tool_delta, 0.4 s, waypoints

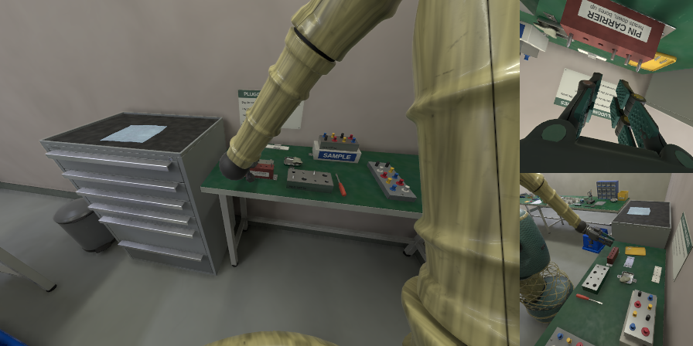R -29 338 627, 18 34 92, -98 4 18, 25. Base. Camera 465, 0 57 82, 100 0 0

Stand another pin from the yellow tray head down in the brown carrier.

R483535485497557494501 B500500500
